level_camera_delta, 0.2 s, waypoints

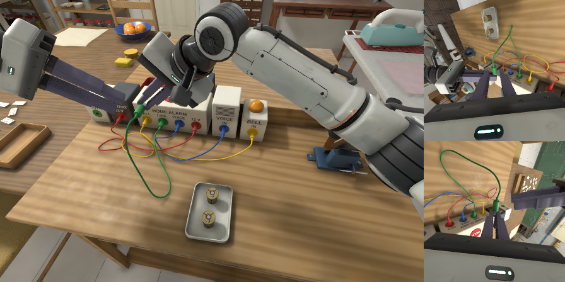R -152 282 386, -64 69 33, -70 -71 12, 7. L -202 251 344, 71 67 19, -70 71 12, 29. Base. Head 10 47. Camera 487, 0 73 68, 100 0 0

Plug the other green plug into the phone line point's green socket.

R500500500500499500493 L516515504500500500500 B500500500
